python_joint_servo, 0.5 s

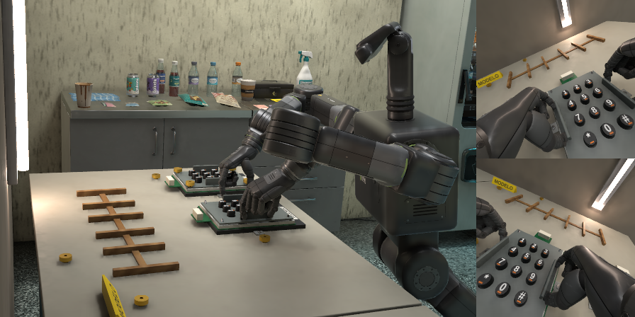R joints 121 74 -116 135 -109 47 -120, 403 -192 46, -7 29 -95, 97 24 0, 35, tips 15 12 124, 15 81 125, 6 44 74, -10 40 66, -22 40 59. L joints 114 13 -103 132 59 -88 143, 364 -39 46, 6 -29 -96, -97 -24 1, 35, tips 15 -12 124, 15 -81 125, 6 -43 74, -10 -40 66, -21 -39 59. Torso joints 206. Base. Camera 598 1423 568, -12 -96 -25, -99 10 6
right.servo_j([2.112, 1.300, -2.027, 2.359, -1.896, 0.828, -2.091])
right.gripper.move(0.035)
right.move_thumb(0.015, 0.012, 0.124)
right.move_index(0.015, 0.081, 0.125)
right.move_middle(0.006, 0.044, 0.074)
right.move_ring(-0.010, 0.040, 0.066)
right.move_little(-0.022, 0.040, 0.059)
left.servo_j([1.994, 0.220, -1.798, 2.309, 1.028, -1.533, 2.497])
left.gripper.move(0.035)
left.move_thumb(0.015, -0.012, 0.124)
left.move_index(0.015, -0.081, 0.125)
left.move_middle(0.006, -0.043, 0.074)
left.move_ring(-0.010, -0.040, 0.066)
left.move_little(-0.021, -0.039, 0.059)
torso.move(0.206)
base.move(0.000, 0.000, 0.000)

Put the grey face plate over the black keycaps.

right.servo_j([2.142, 1.331, -1.998, 2.347, -1.808, 0.854, -2.157])
right.gripper.move(0.034)
right.move_thumb(0.029, 0.013, 0.124)
left.servo_j([2.019, 0.260, -1.762, 2.339, 1.064, -1.542, 2.486])
left.gripper.move(0.034)
left.move_thumb(0.029, -0.013, 0.124)
left.move_middle(0.007, -0.043, 0.074)
left.move_ring(-0.010, -0.040, 0.065)
